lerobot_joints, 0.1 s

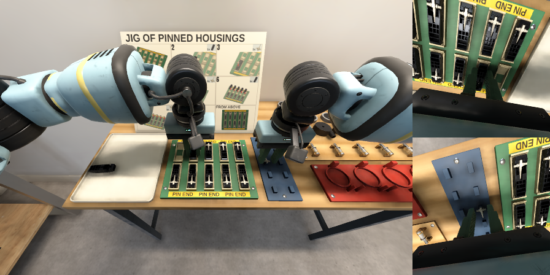R joints 128 43 -85 118 94 -95 -106, 460 -171 25, 0 0 -100, -1 100 0, 25. L joints 130 20 -87 101 -86 93 -98, 484 37 29, 0 0 -100, 0 100 0, 17. Torso joints 264. Base. Head 0 48. Camera 236 0 356, 67 0 -74, 0 -100 0
{"right_j1.pos": 127.7, "right_j2.pos": 43.3, "right_j3.pos": -85.0, "right_j4.pos": 117.8, "right_j5.pos": 94.1, "right_j6.pos": -94.9, "right_j7.pos": -105.7, "right_grip.pos": 23, "left_j1.pos": 129.7, "left_j2.pos": 19.7, "left_j3.pos": -87.3, "left_j4.pos": 101.2, "left_j5.pos": -85.6, "left_j6.pos": 93.3, "left_j7.pos": -98.3, "left_grip.pos": 16, "t1.pos": 263.5, "forward.pos": 0.0, "left.pos": 0.0, "turn_left.pos": 0.0, "pan.pos": 0.1, "tilt.pos": 47.6}

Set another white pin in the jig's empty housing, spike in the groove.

{"right_j1.pos": 127.4, "right_j2.pos": 43.3, "right_j3.pos": -85.1, "right_j4.pos": 117.8, "right_j5.pos": 93.7, "right_j6.pos": -94.7, "right_j7.pos": -105.5, "right_grip.pos": 23, "left_j1.pos": 129.3, "left_j2.pos": 19.7, "left_j3.pos": -87.5, "left_j4.pos": 101.2, "left_j5.pos": -86.0, "left_j6.pos": 93.0, "left_j7.pos": -98.3, "left_grip.pos": 11, "t1.pos": 263.5, "forward.pos": -0.1, "left.pos": 0.0, "turn_left.pos": 0.0, "pan.pos": 0.0, "tilt.pos": 47.6}
